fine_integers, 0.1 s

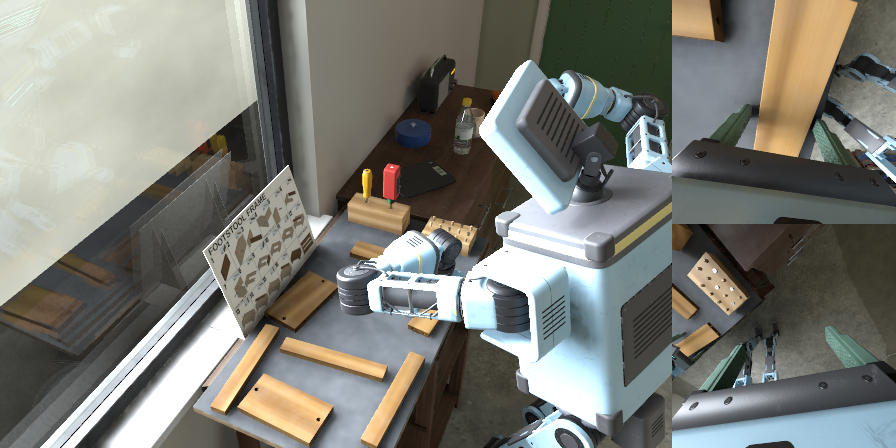R 418 -303 1138, -1 0 -100, 0 -100 0, 110. L 349 98 860, 0 0 -100, -95 -30 0, 86. Base. Camera -410 1015 2078, 62 -47 -62, -62 -78 -4
41775,-30258,113824,31392,-6,-88,11000,34883,9764,86014,25353,-18511,-20,8641,0,0,0

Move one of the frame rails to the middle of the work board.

41789,-30257,113814,31392,-5,-92,11000,34908,9756,86011,25348,-18509,-19,4639,-2,-7,0
